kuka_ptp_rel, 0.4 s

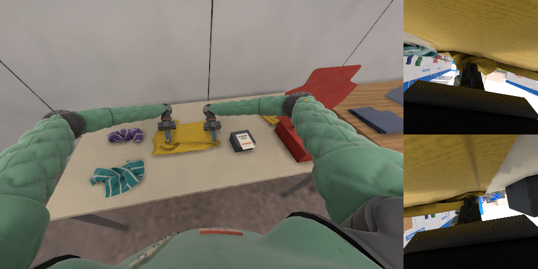R joints 74 31 -106 78 126 -107 46, 666 -176 30, -89 -1 -46, 1 -100 0, 3. L joints 74 25 -105 71 128 -108 48, 701 115 41, -88 -2 -47, 2 -100 0, 3. Torso joints 759. Base. Head -9 49. Camera 145 -13 714, 64 -10 -76, -15 -99 0

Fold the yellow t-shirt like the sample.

R: PTP_REL {A1 1.09, A2 -1.65, A3 -3.50, A4 -2.53, A5 3.72, A6 -0.90, A7 -1.84}
R: GRIP(3.3)
L: PTP_REL {A1 -1.31, A2 -1.67, A3 -0.13, A4 -4.00, A5 1.42, A6 -2.68, A7 -1.39}
L: GRIP(3.5)
